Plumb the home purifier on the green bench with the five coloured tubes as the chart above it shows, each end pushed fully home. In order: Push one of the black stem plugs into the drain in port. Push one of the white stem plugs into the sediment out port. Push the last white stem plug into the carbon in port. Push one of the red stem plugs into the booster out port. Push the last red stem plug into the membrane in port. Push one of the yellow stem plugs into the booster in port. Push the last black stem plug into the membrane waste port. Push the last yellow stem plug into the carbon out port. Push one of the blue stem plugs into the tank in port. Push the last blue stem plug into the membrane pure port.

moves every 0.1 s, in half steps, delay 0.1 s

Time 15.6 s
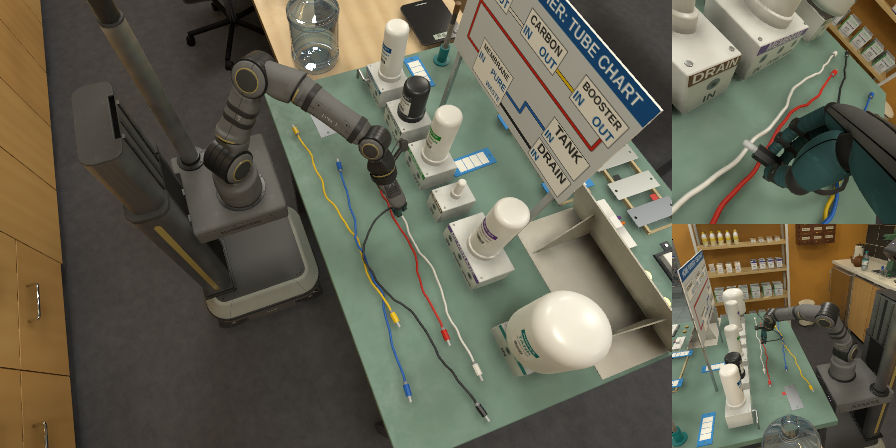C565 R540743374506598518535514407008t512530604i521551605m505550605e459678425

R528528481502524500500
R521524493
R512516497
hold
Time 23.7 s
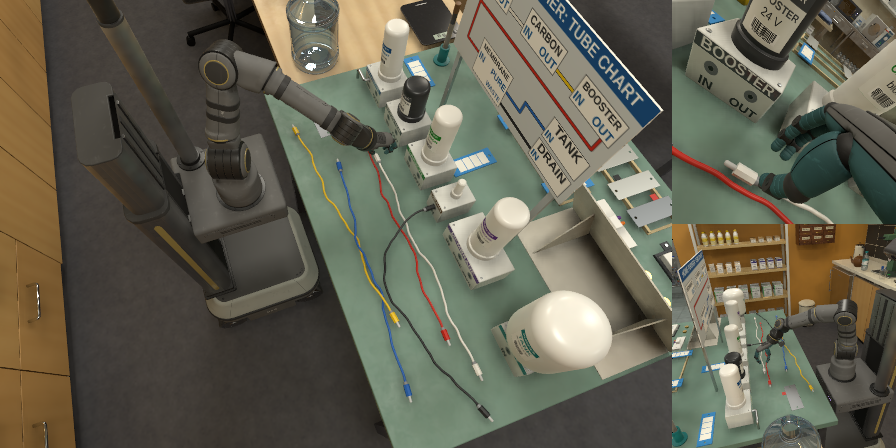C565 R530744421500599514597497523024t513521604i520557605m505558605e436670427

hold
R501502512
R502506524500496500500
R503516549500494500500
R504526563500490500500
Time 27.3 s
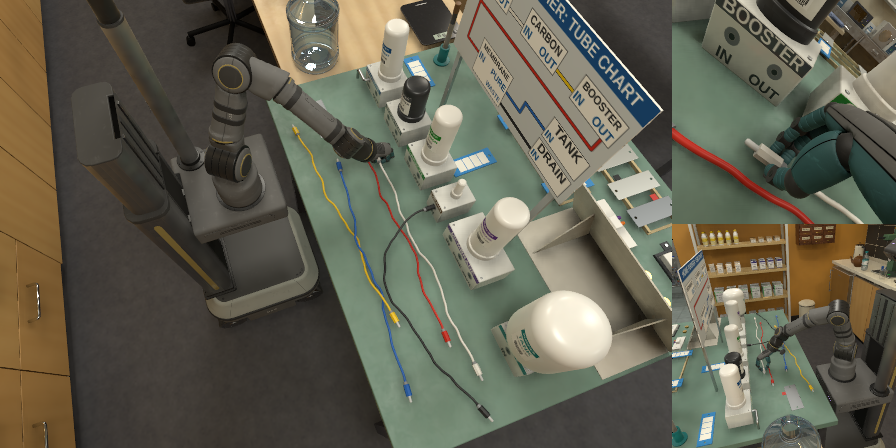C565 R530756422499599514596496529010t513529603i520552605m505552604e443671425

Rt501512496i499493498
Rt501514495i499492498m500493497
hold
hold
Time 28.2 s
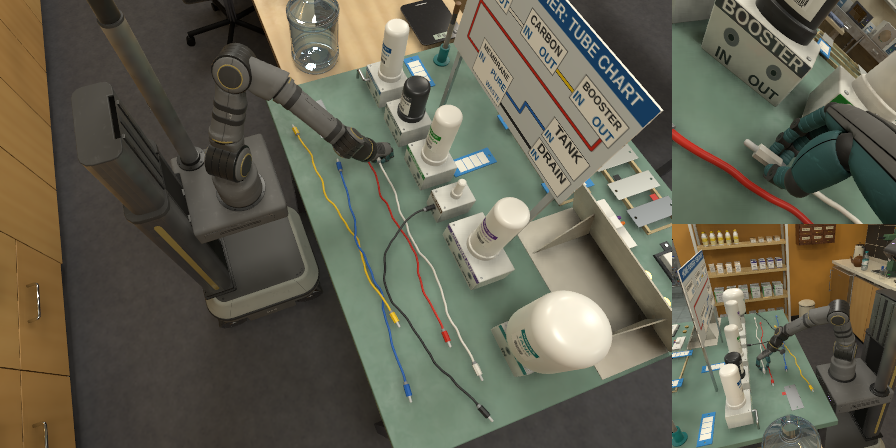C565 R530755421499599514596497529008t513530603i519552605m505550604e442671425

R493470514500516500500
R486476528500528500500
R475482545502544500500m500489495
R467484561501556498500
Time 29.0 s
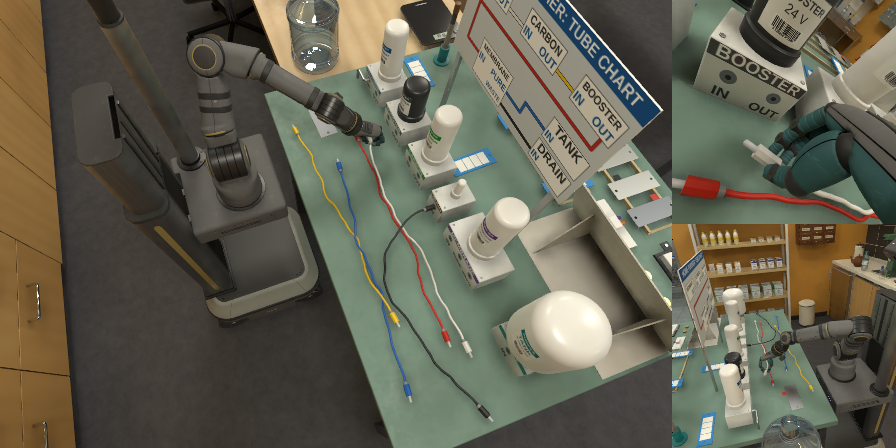C565 R522748436508599513598494481008t513530603i520551605m506550605e417688453

R458490577500576498500e438646576
R460488575500576498500e454604541
R460488575500576498500e476564520
R462486575499576496500e494534512
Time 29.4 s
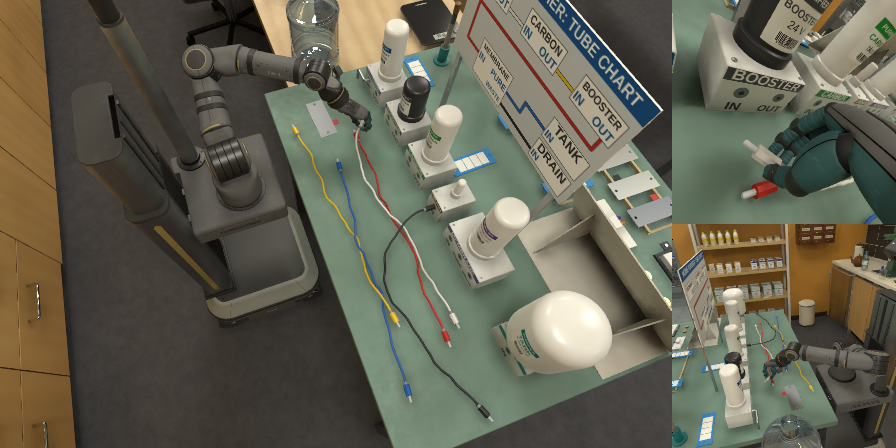C565 R515746449514599508581493441008t513530603i520551605m506550605e407709463

R462488575497576497500e512510507
R462488575498574499500e532492507
R467492571498568499500e545484506
R476498563500562500500e555480506
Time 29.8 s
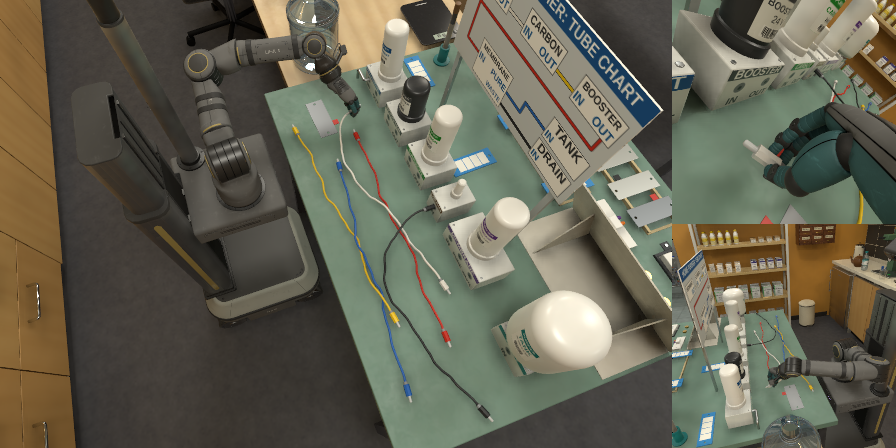C565 R509744462518598499548490413008t513530603i520551605m506550605e411710464

R491510549500546500500e555484506
R502520536500532500500e551494507
R509522522e534498504
R511518512502508501500e523496501
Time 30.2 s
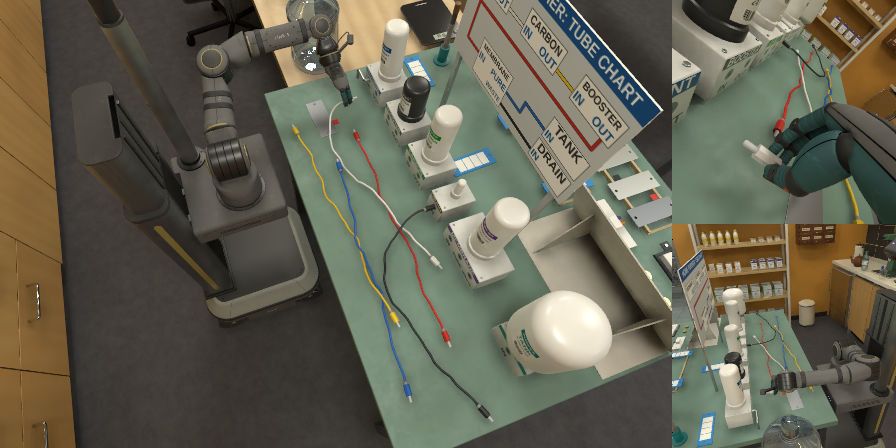C565 R507746470518598493524489404008t513530603i520551605m506550605e419709465

hold
hold
hold
R501500498
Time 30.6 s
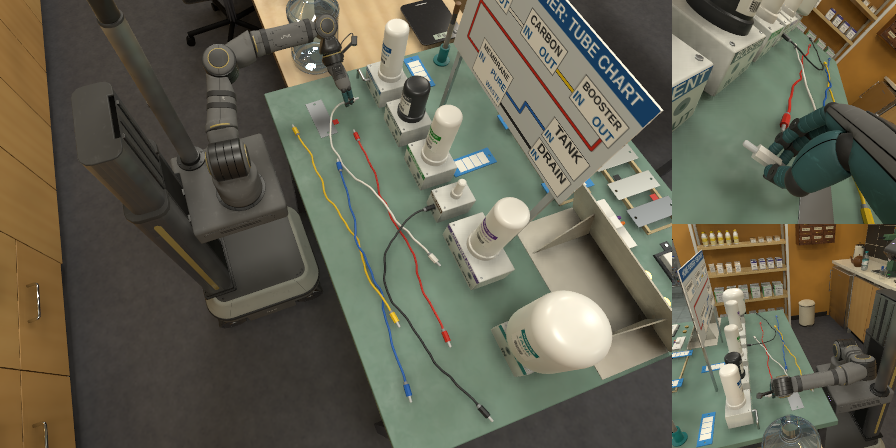C565 R508748471517598494522490403008t513530603i520551605m506550605e420708465

hold
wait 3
R511500504499498502500
R525500509497496505500
R547500516497496507500
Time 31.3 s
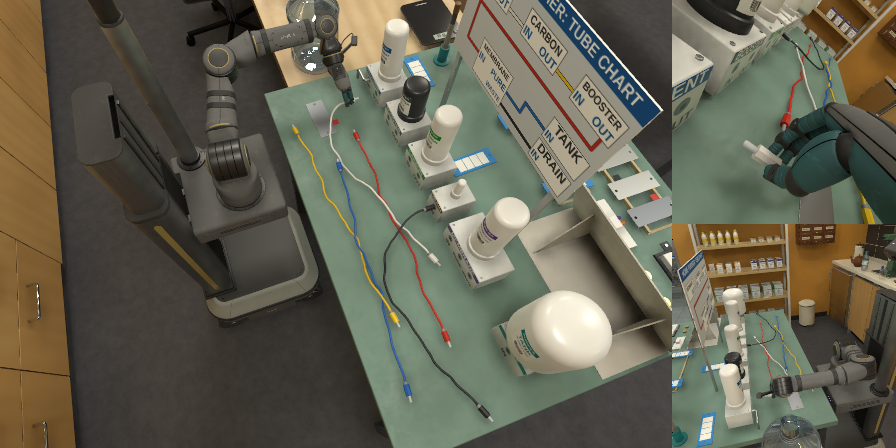C565 R508748471517598493523490403008t513530603i520551605m506550605e422708466

R562500521498496509500
R564500520
R555500518
R540500513
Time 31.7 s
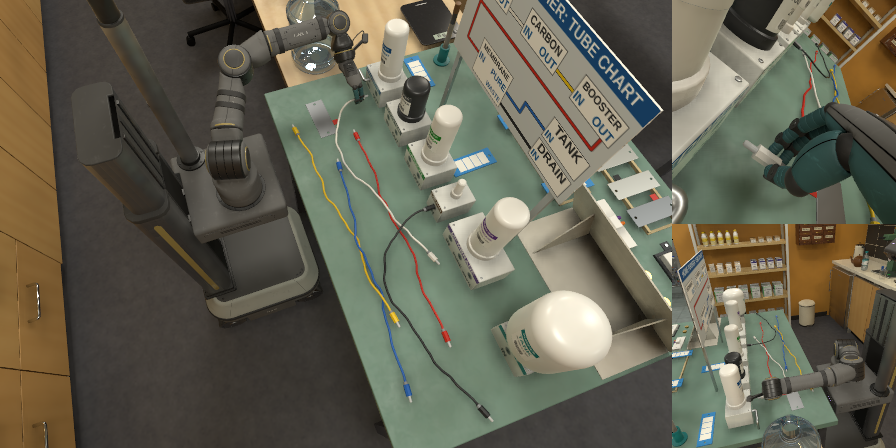C565 R518748475513599492525489404008t513530603i520551605m506550605e435710466

R529500510
R520498506
R513498503
hold
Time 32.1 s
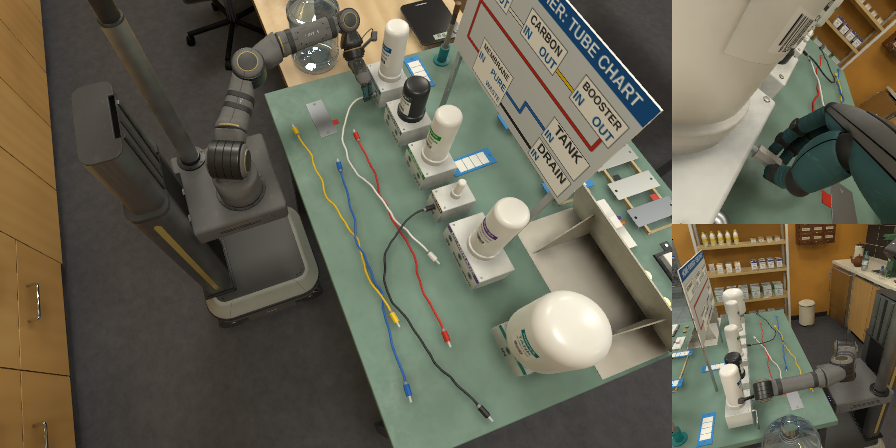C565 R522748476513599492525489404008t513530603i520551605m506550605e440711465

hold
R504500501
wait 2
R495500497
R486500493
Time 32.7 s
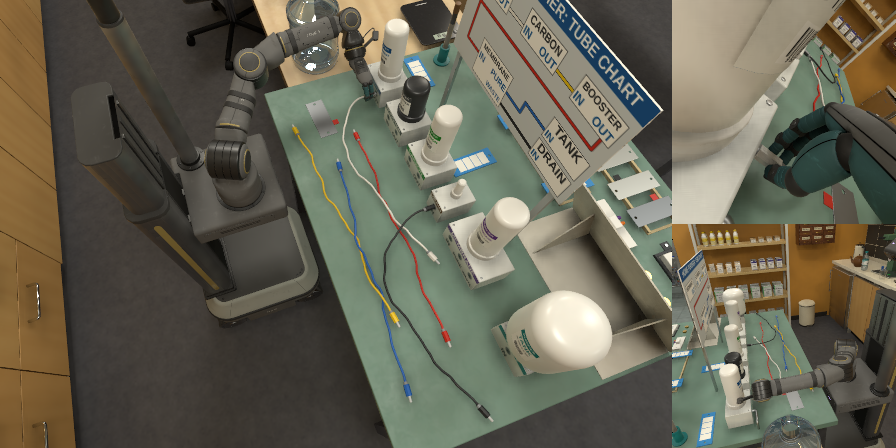C565 R523748477513599492525489404008t512530603i520551605m505550605e440711465

R466500485
R448498479
R434498474
R434498472
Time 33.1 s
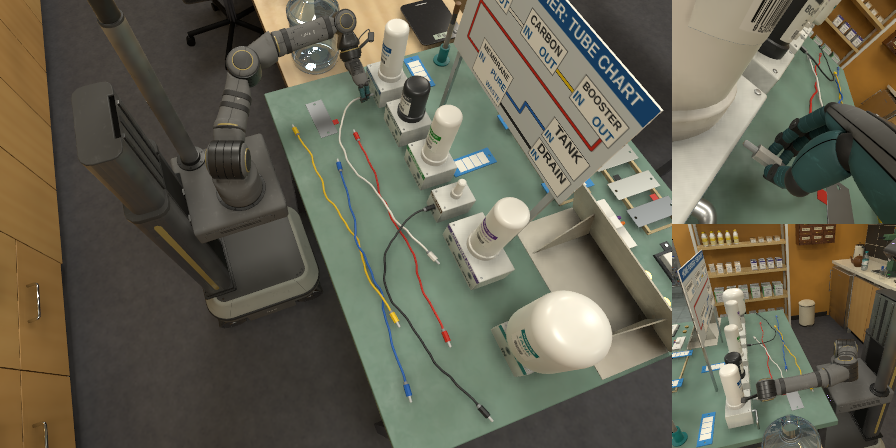C565 R517748475513599493525490404008t513530603i520551605m506550605e430709466

R448498477
R463498484
R481500490
hold
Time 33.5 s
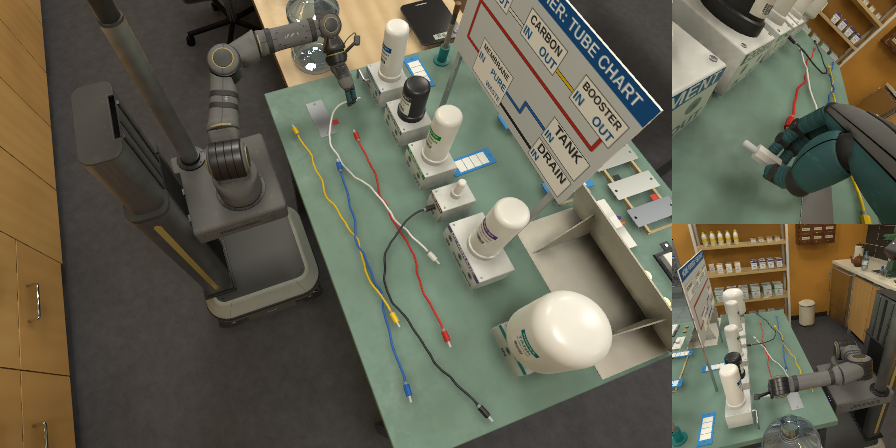C565 R508748471513599493525489404008t513530603i520551605m506550605e422708465

hold
hold
R511498504500498500500
R525498509
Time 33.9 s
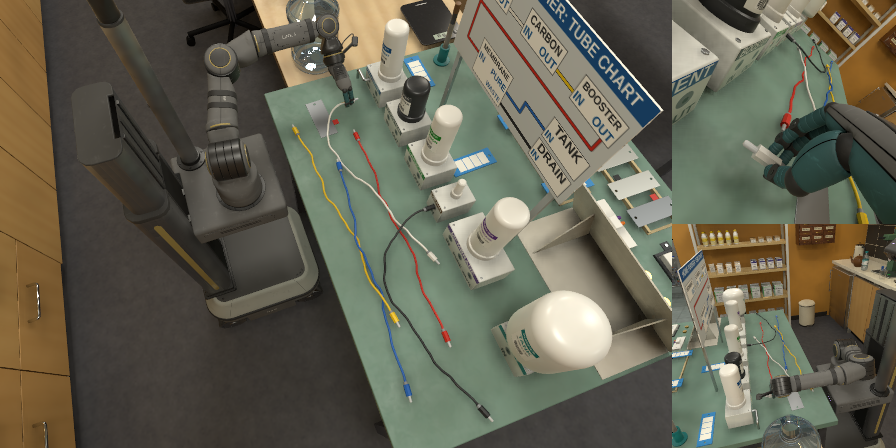C565 R507748471513599492525489404008t513530603i520551605m506550605e422708465

R547498516501496498500
R562500521501496498500
R564500520
R555500518
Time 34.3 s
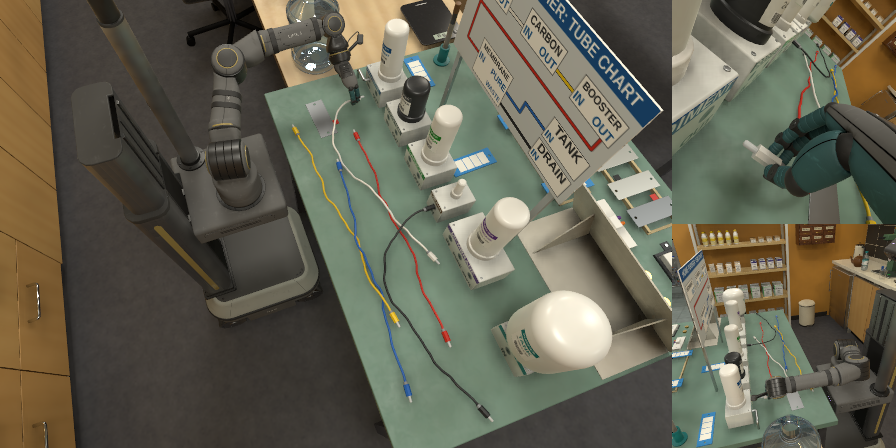C565 R515748474514599493527489404008t513530603i520551605m506550605e430709466

R540498513
R529498510
R520498506
R513500503
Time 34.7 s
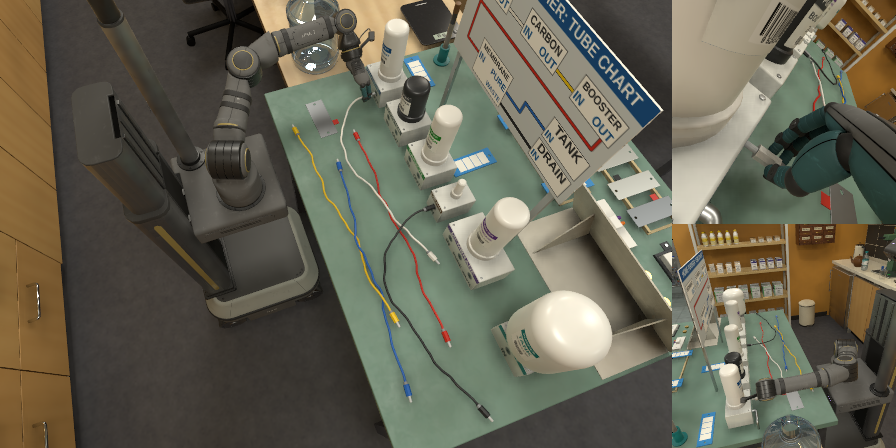C565 R522748476514599493527489404008t513530603i520551605m506550605e438711466

R507500503
hold
hold
hold
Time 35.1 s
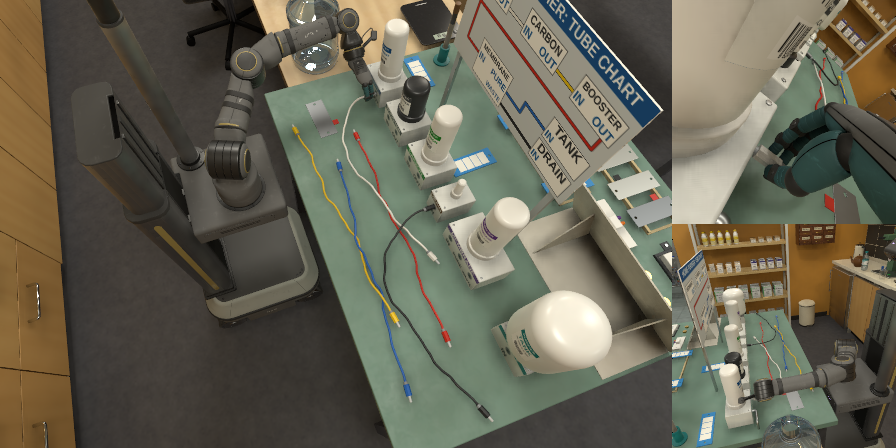C565 R523748477514599493527489404008t513530603i520551605m505550605e438711466

R496500499
R487500495
R468498487
R450498479
R438498473t502521491i498488496m499489495
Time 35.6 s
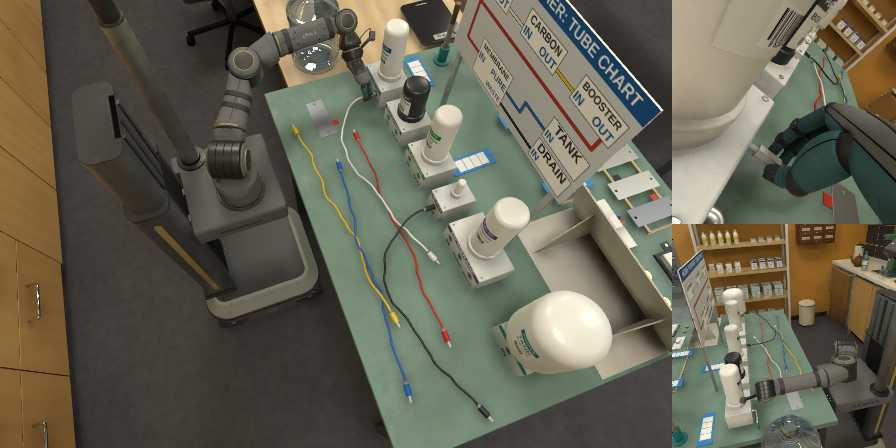C565 R520748476514599493527490404008t513530603i520551605m506550605e432710466

R436500472
R448500477
R463498484
R482498492e480490494
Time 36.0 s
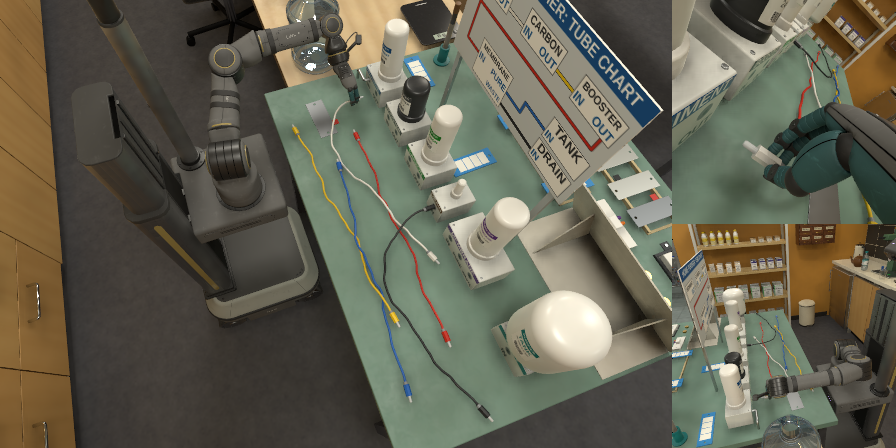C565 R510748472515599494528490404008t513530603i520550605m505550605e421708465

R493500496
hold
hold
hold
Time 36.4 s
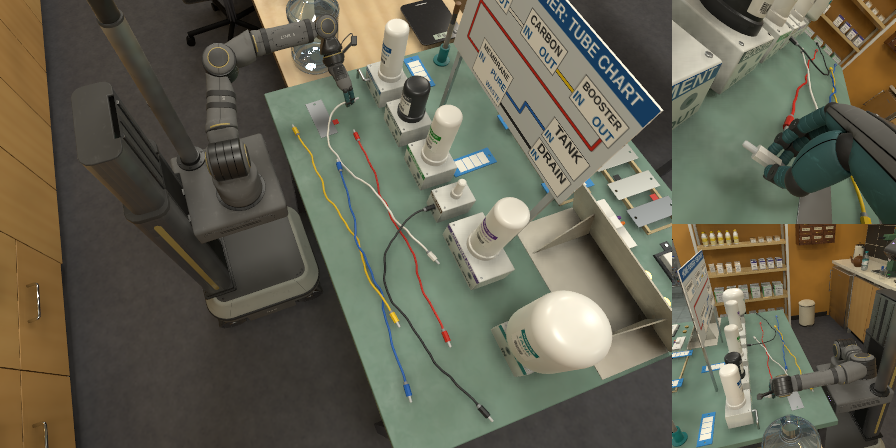C565 R508748471515599493527490404008t513530604i520550605m505550605e420707465

hold
hold
hold
hold
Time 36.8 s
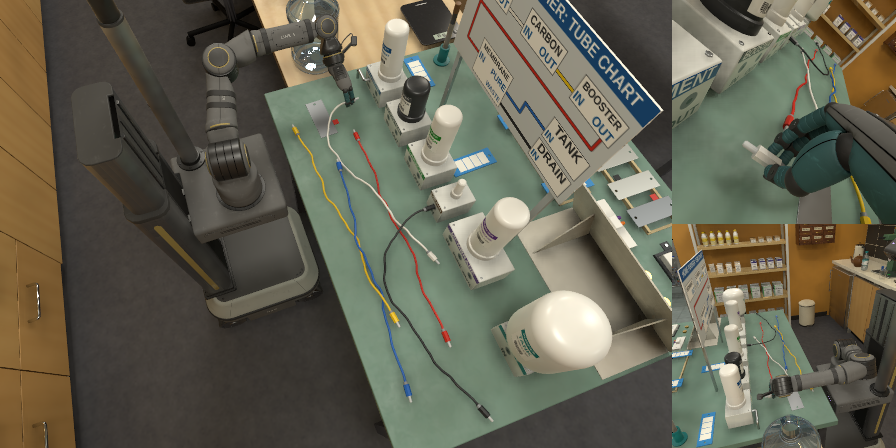C565 R508748471514599493527489404008t513530604i520550605m505550605e420707465

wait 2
R511498504
R524498507500502500500
R546498514500504500500
R562498521
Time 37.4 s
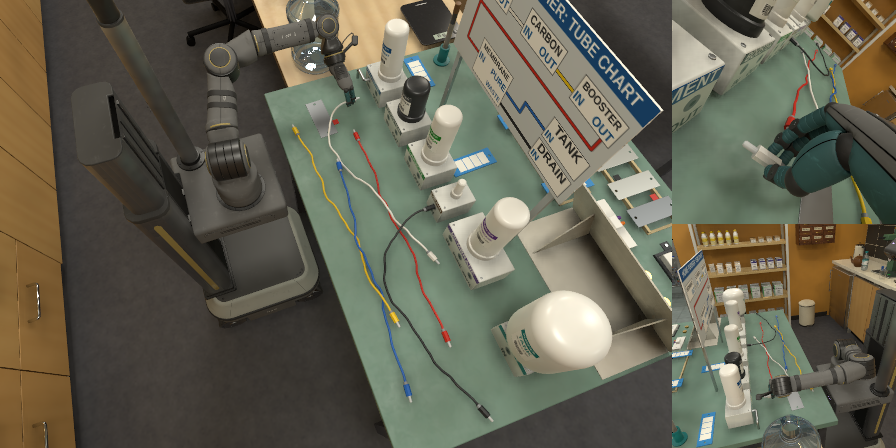C565 R510748472514599493527489404008t513530604i520550605m505550605e424708465

R562500521
R553500516
R538500512
R529498510500500500500
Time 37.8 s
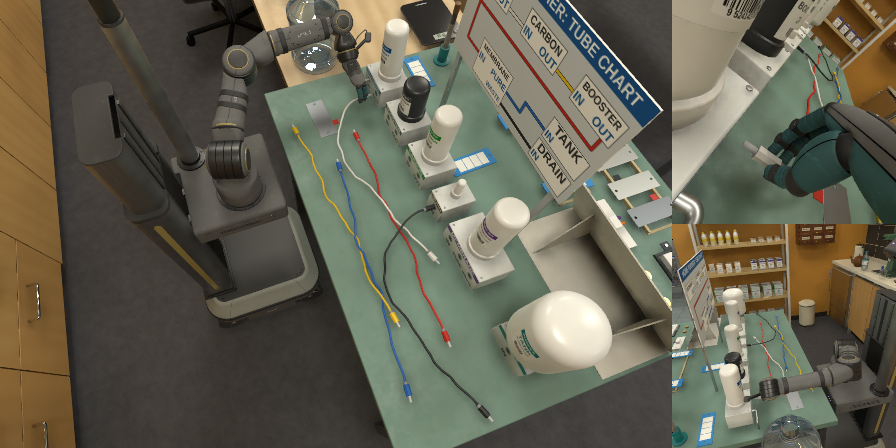C565 R520748475514599493526489404008t513530603i520550605m505550605e436710466

R520498508
R513498505
hold
hold
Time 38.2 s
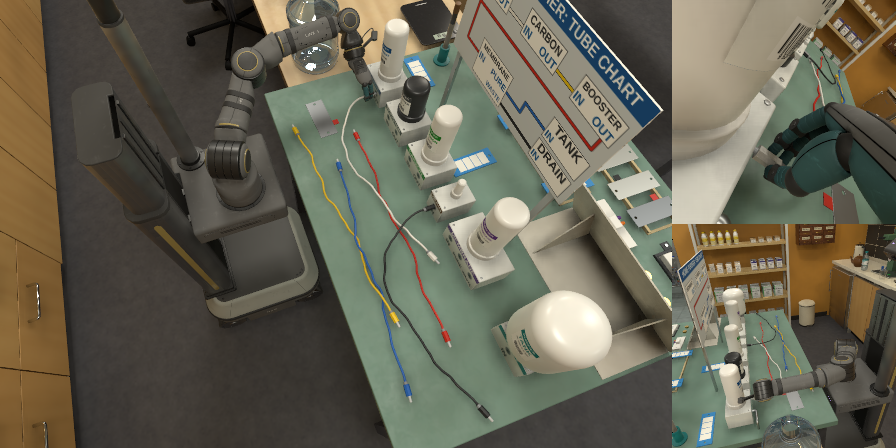C565 R523748477514599492525489404008t512530603i520551605m505550605e439711465

hold
R495500497
R486500493
R466500487
R448498479
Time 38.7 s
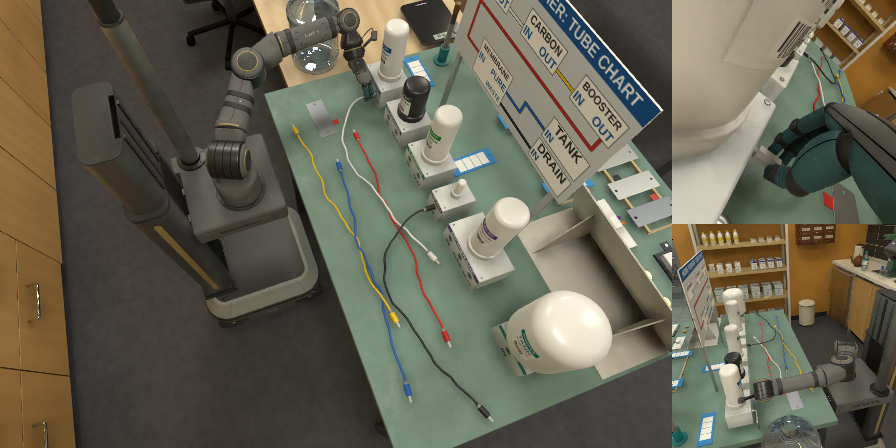C565 R522748476514599492526489404008t513530603i520550605m505550605e436710466

R434498474
R434498472
R446500478
R463500484
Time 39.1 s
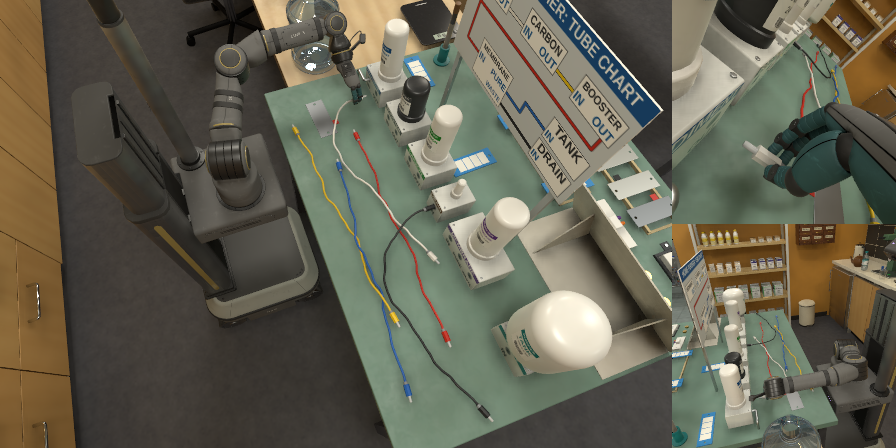C565 R511748472515599493526489404008t513530603i520550605m505550605e423708465

R481500490
R493500496
hold
hold
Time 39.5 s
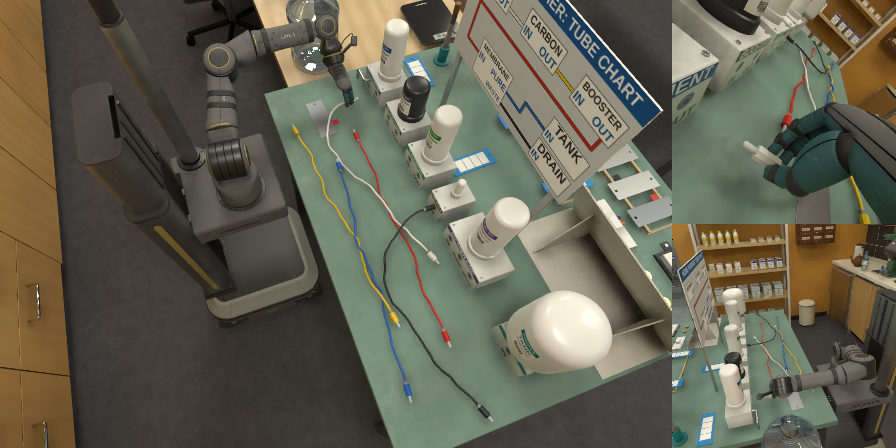C565 R507748471514599493526489404008t513530604i520550605m505550605e421707465

hold
hold
hold
hold
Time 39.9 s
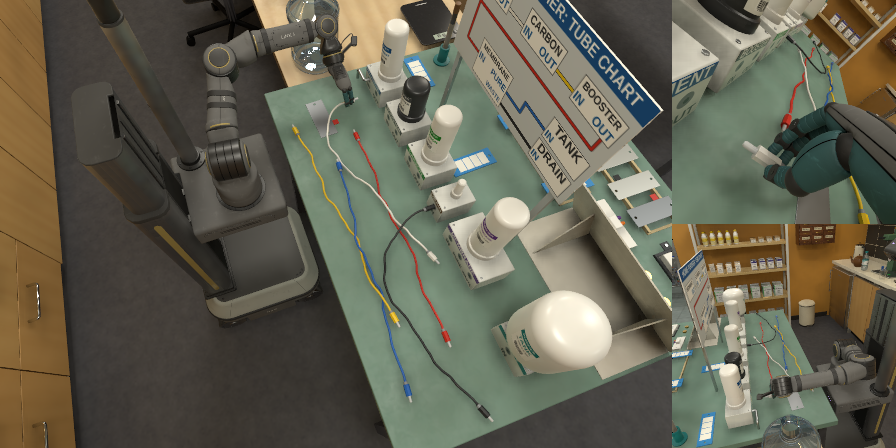C565 R507748471514599492526489404008t513530604i520550605m505550605e421707465

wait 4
R502498500
R511498502
R526498506
R549498515
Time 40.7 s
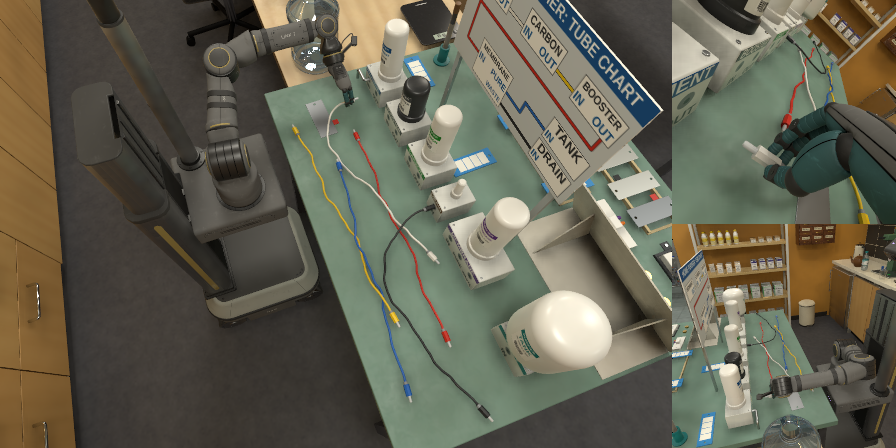C565 R508748471514599492526489404008t513530604i520550605m505550605e422708465

R565500522
R567500524502502500500
R555500518
R542498513
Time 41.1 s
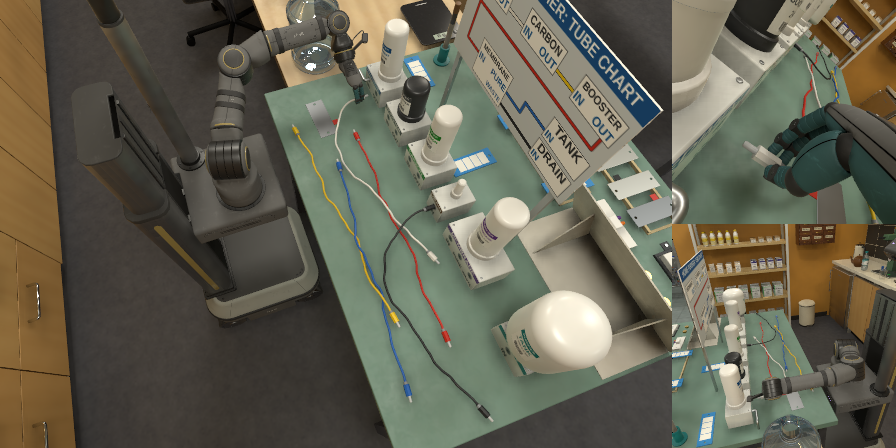C565 R518748475514599492525489404008t512530603i520550605m505550605e435710466

R529498510
R520498508
R513500505
hold
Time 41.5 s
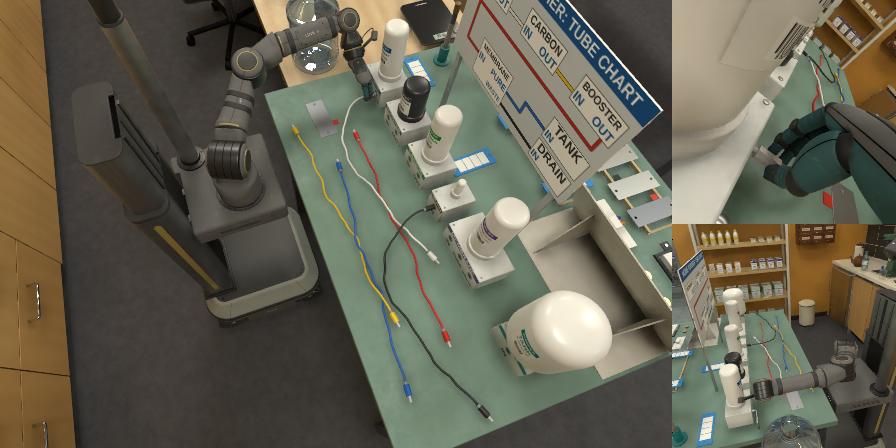C565 R523748477514599492524489404008t512530603i520550605m505550605e440711465

hold
hold
hold
R504498501t504526488i497485494m499486493
R505498503t505531483i497482492m499483491
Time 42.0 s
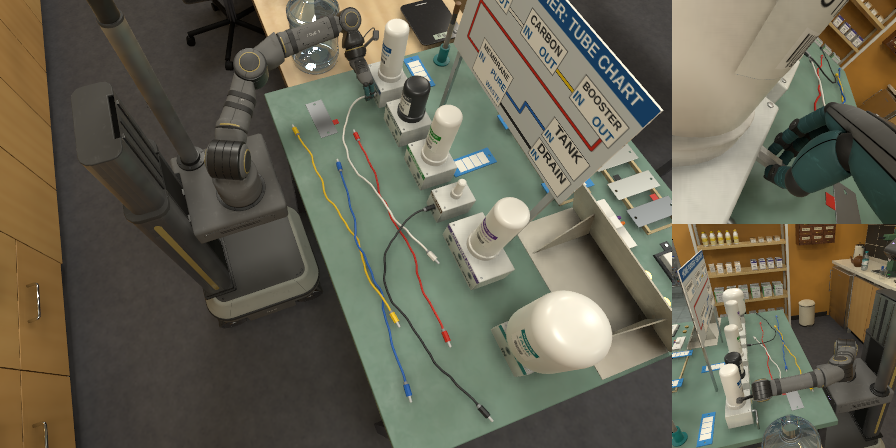C565 R523748477514599493524489404007t512530603i520551606m505550605e440711465

R507500504t505532483
R508500506500498500500i495482492
Rt505533482m500482491
hold
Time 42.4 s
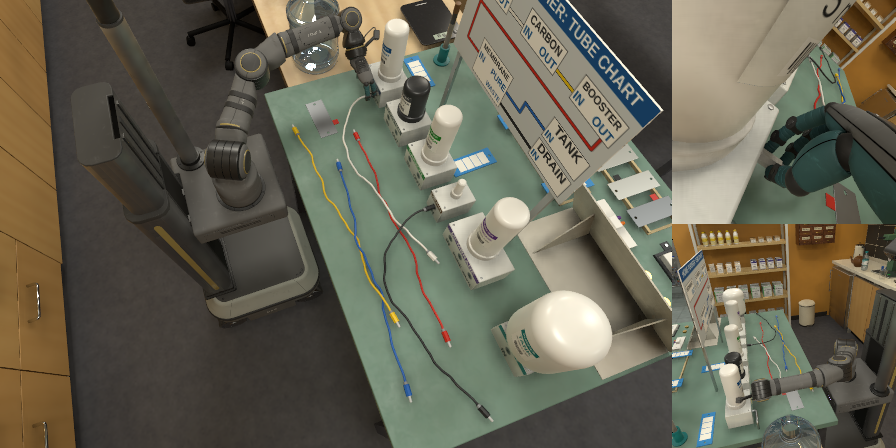C565 R524747477514599493525489404007t511531603i519551605m504550605e442712465

Ri500480491
hold
R504502501
hold
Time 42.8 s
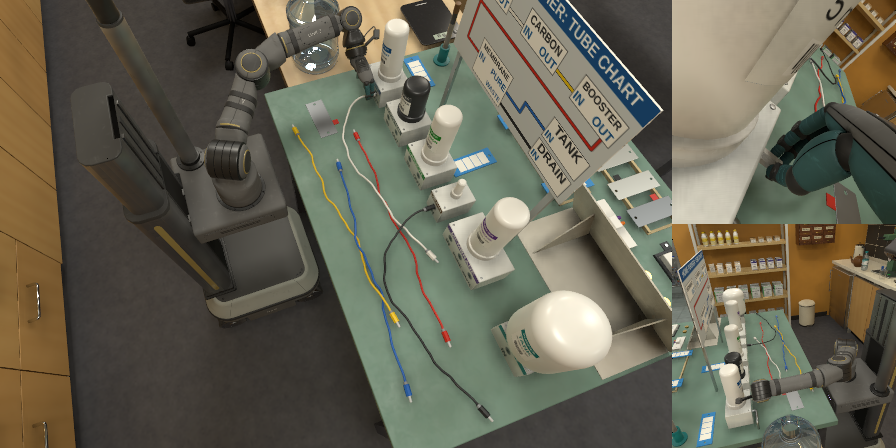C565 R524747478514599492525489404006t511532603i519551605m504550606e442712465

R507502503
R510502506
R514504507
R516504509
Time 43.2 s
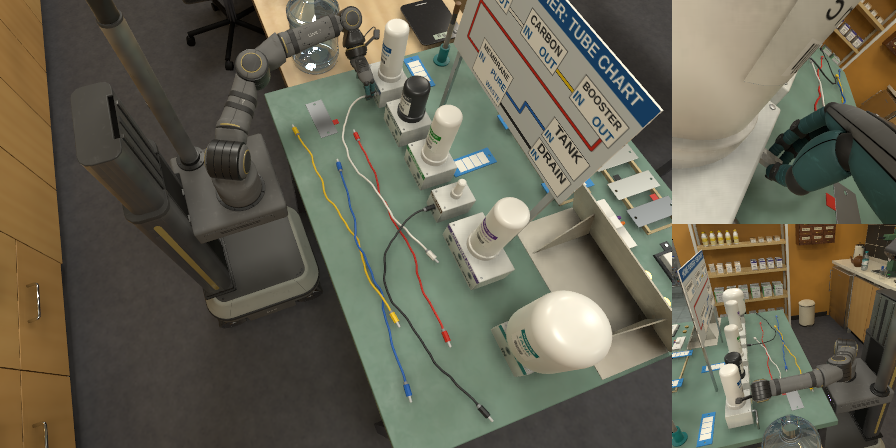C565 R524747478514599492524489404006t511532603i519551605m505550606e442712465

R517504510
R517504512
R517504510
R512504507
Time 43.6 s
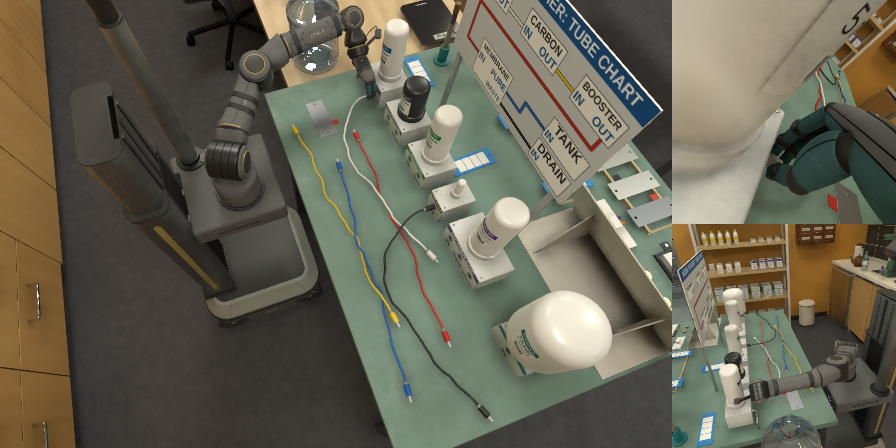C565 R525747478514599492524489404006t511532603i519551605m504551606e445713464

R507504504
R500504498
R492502494
R492502492
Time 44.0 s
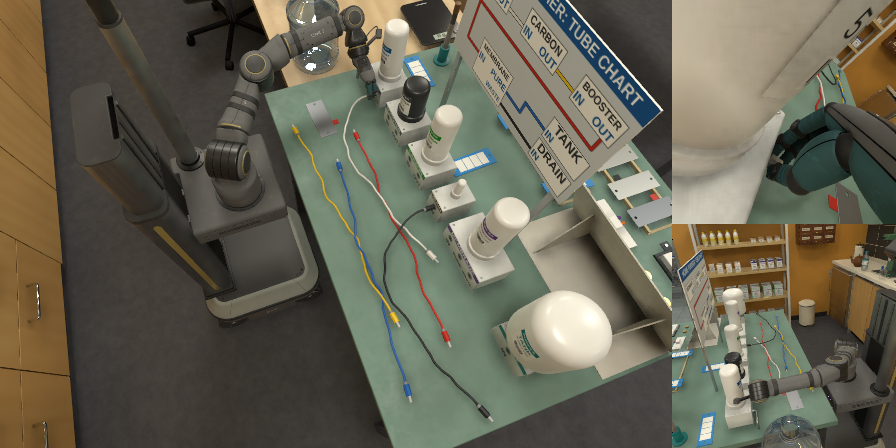C565 R525747478514599492524489404006t511532603i519551605m505550606e443712465

R492502494
hold
hold
Rm499481489
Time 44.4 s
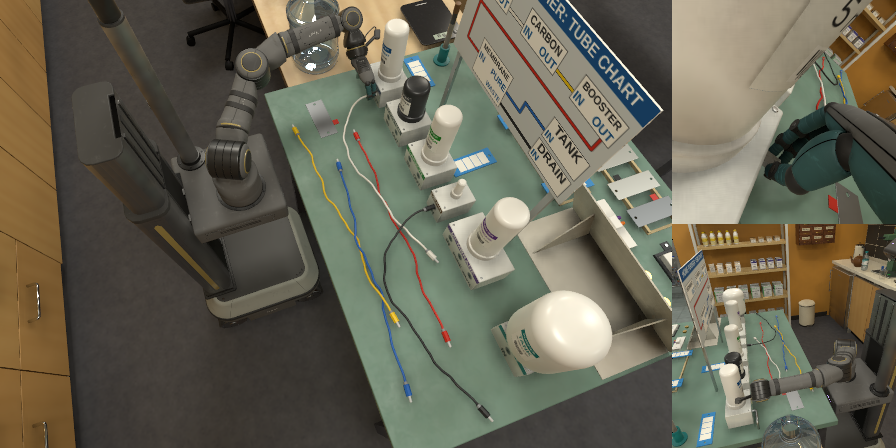C565 R525747477515599493525489404006t513531604i520550605m505550606e441712465

R499502496t504528485i497483493m499484491
R501502498t502513494i499493497m500494496
Rt500495500i501504500m501505499
R500500498t500490501i502507500m501508500
R497490497t500490501i501508500m500508500
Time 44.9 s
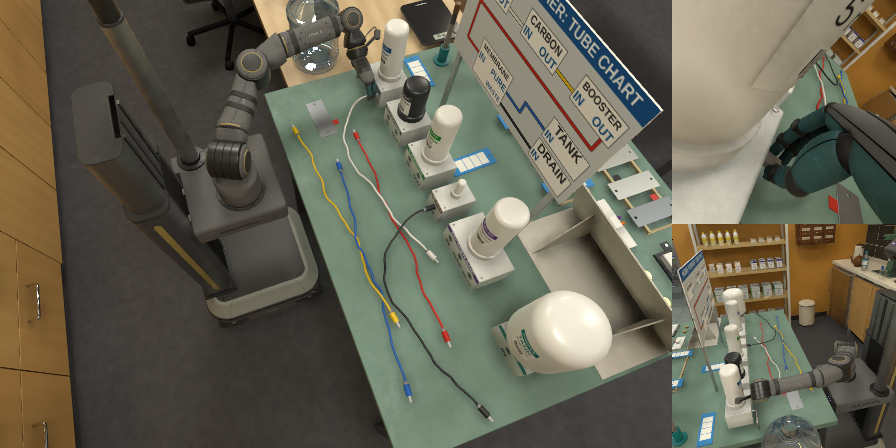C565 R525748477514599493525489404014t513527604i520554605m506553605e442712465

R493478497t500491501
R487458497t500497500i500502500m500502500
R479444499500496500500i500499500
R470440495500486502500t500501500m500499500
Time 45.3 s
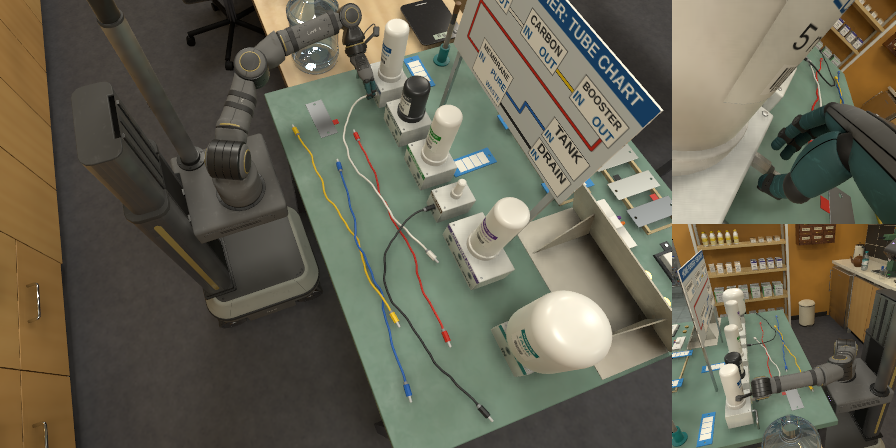C565 R523742477514599493526489404026t513520604i520558605m506558605e440709465

R460446489500474502500
R448454481501458504500e398444485
R441462477501446504500
R434466472501436506500
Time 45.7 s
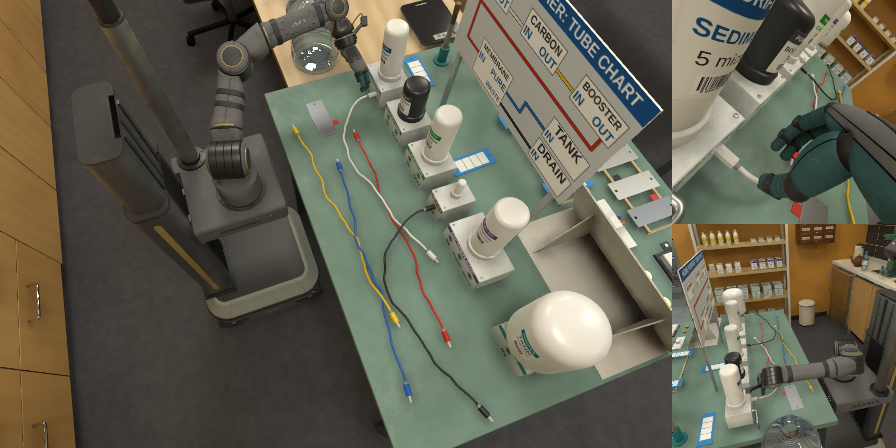C565 R515734475514599497545491411024t513521605i520557605m505557605e425701462

R432470471499434506500
R434472472499436506500
R443476474499444506500
R459482481499458506500
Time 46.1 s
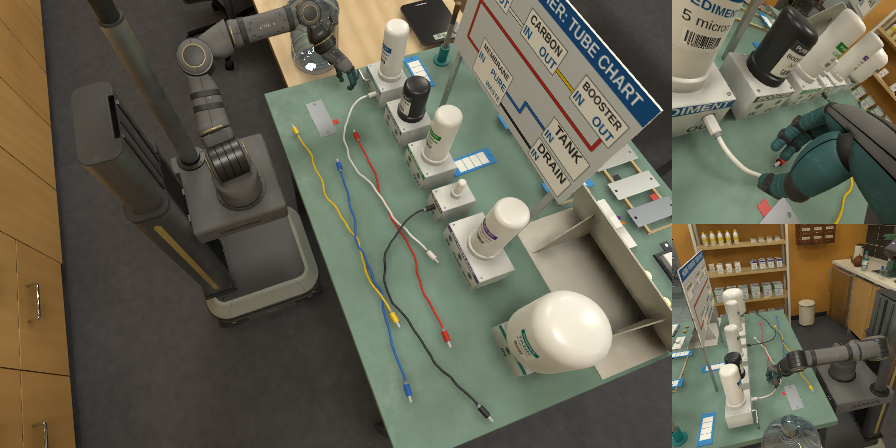C565 R503729471511599502575493434024t513521605i520557605m505557605e406690451

R473488488499472504500
R486494493499484502500
hold
hold
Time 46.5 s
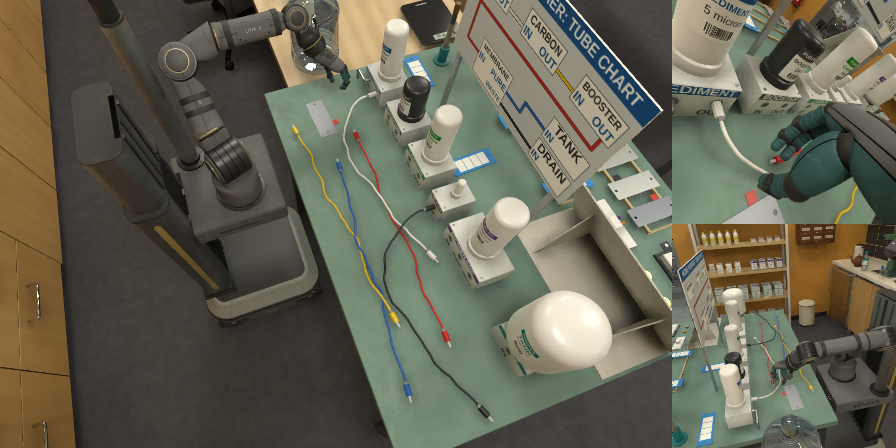C565 R500727469509600502583494445024t513521605i520557605m505557605e402687446

hold
B500499500
B500492500
B500479500
B501463500
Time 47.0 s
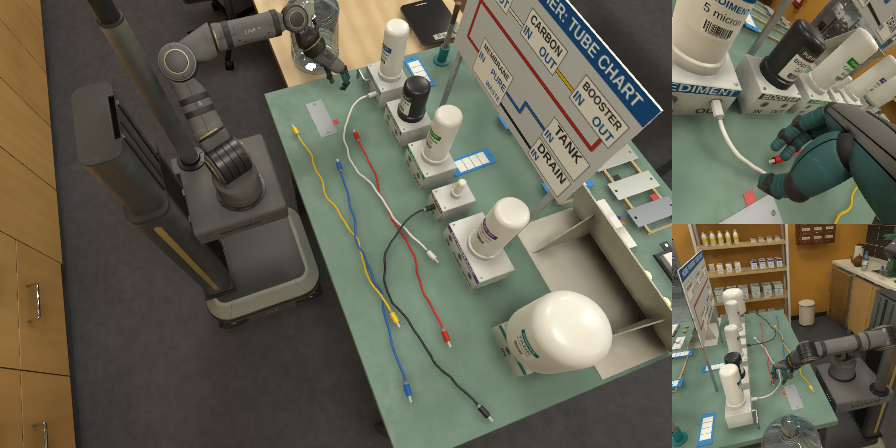C565 R501728467509600502583494445024t513521605i520557605m505557605e403687443

B501450500
B501442500
B500439500
B500440500
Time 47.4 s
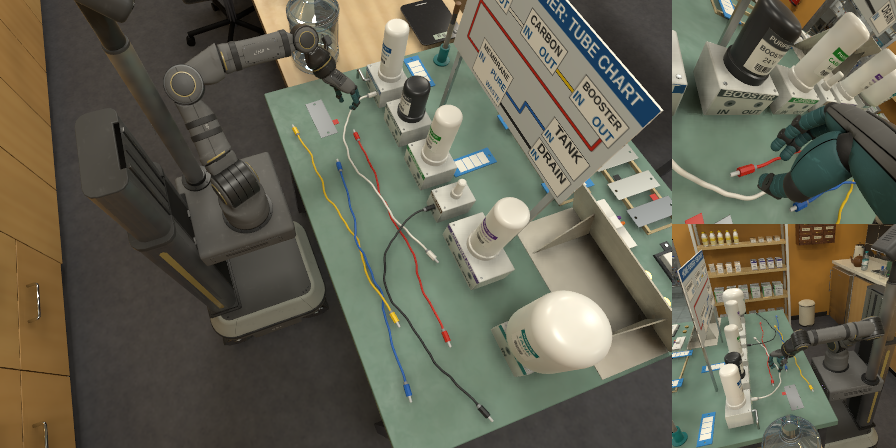C565 R509727445509600502583494445024t513521605i520557605m505557605e411687422

B500446500
B501456500
B501470500
B500485500
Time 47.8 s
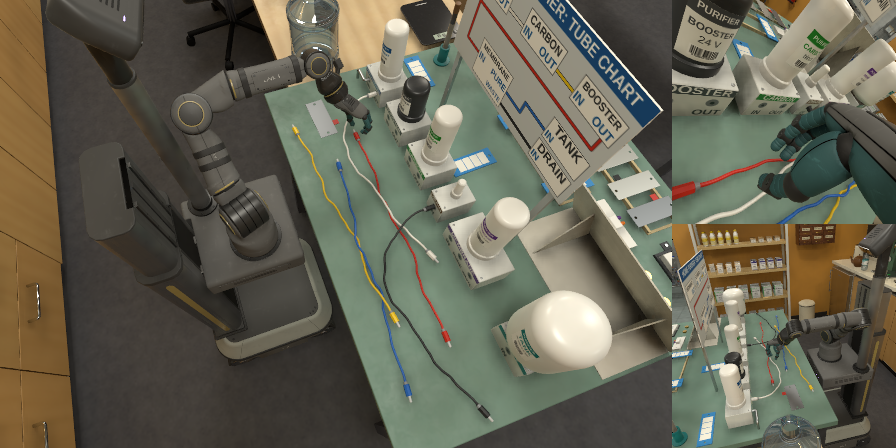C565 R515727428509600503583494445024t513521605i520557605m505557605e417687405

hold
hold
hold
hold
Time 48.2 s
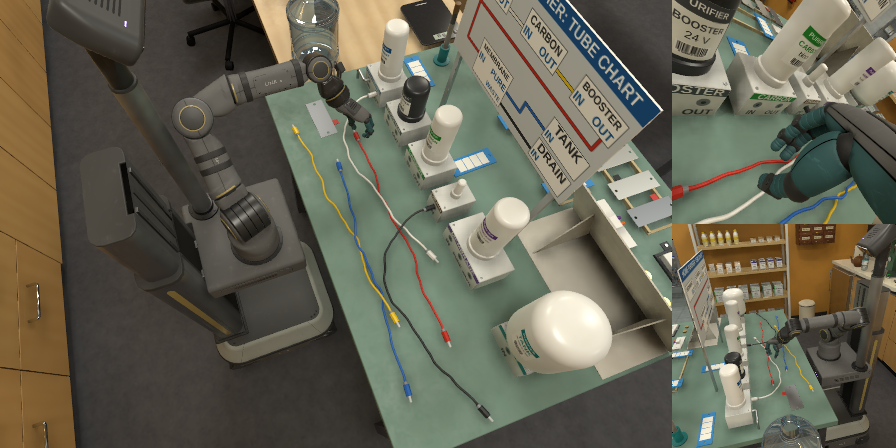C565 R515727427509600502583494445024t513521605i520557605m505557605e418687404

R509500488500496500500
R518502473499488502500
R534506445497476503500
R549510419495464503500
R565512392495454503500
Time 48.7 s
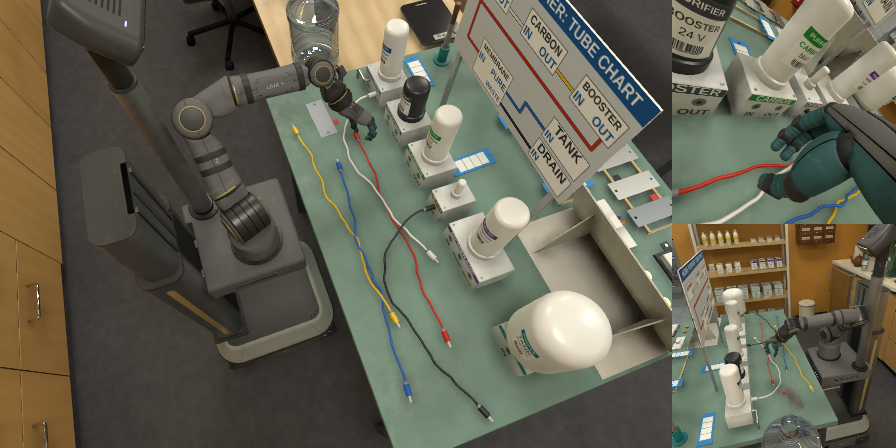C565 R519728422507600502588494452024t513521605i520557605m505557605e419682399

R576514376493446504500
R582516366491442504500
R581518364490440502500
R583520364490440500500
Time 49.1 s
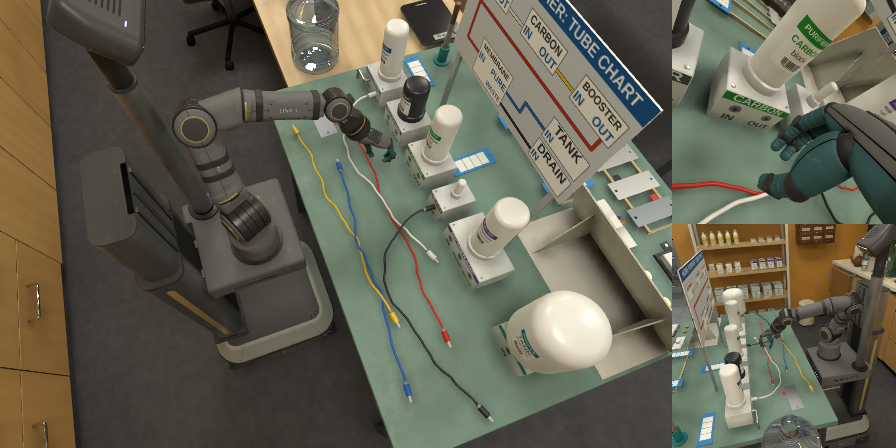C565 R531730402505600500598495482024t513521605i520557605m505557605e429670384

R581520364490440500500
R583522362489440498500
R583522362487440499500
R583522362487440497500
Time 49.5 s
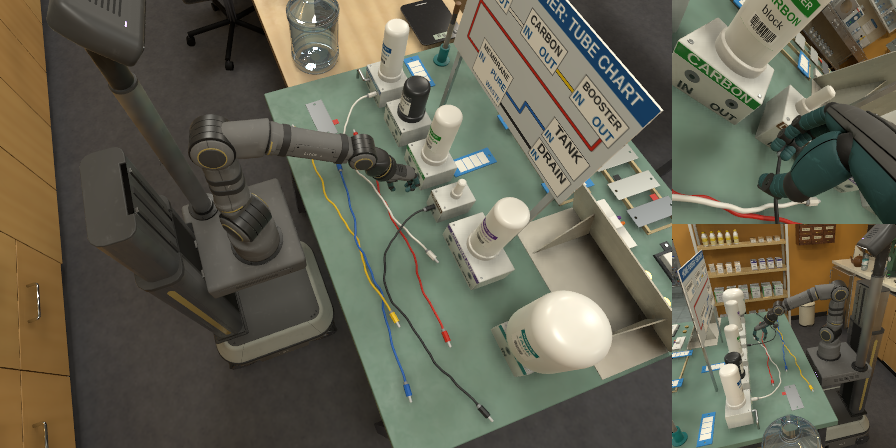C565 R545733379505600496598496517024t513521605i520557605m505557605e444665366

R581520364489442496500
R575522372490446494500
R566524386492450494500e584530421
R548532415493462496500
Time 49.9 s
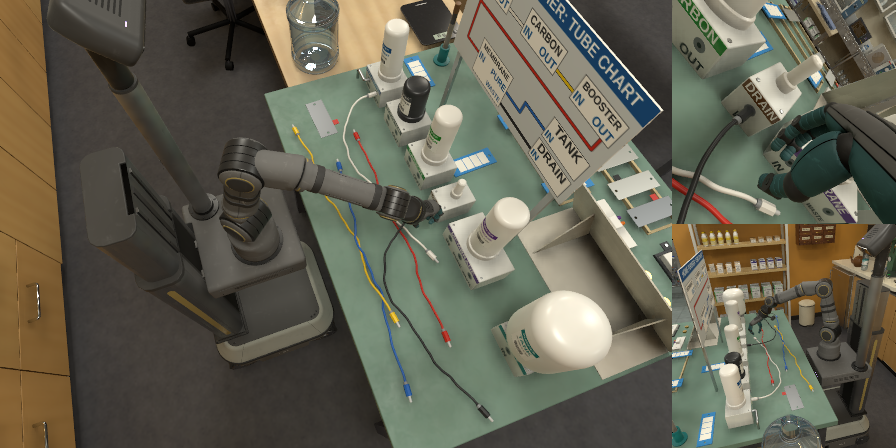C565 R558737356508599493587496549024t513521605i520557605m505557605e461668354

R534536443495474497500
R518534471
R508524490
R501512498500498498500
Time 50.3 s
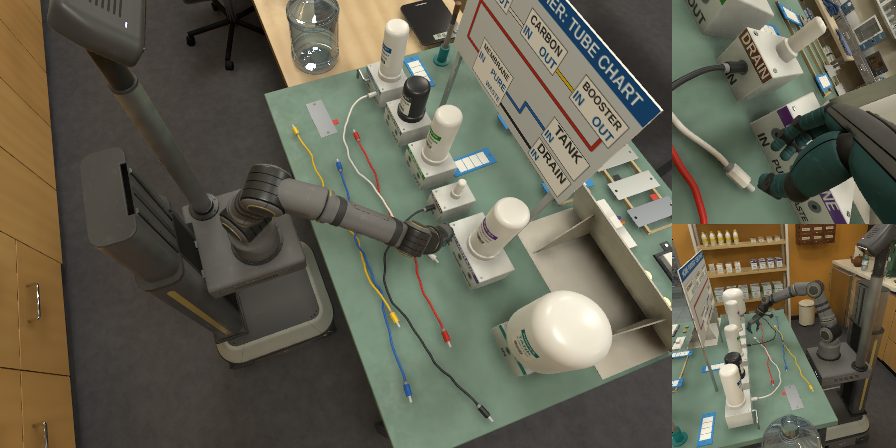C565 R564743347511599491579496561024t513521605i520557605m505557605e467672347

hold
R500502500
hold
hold
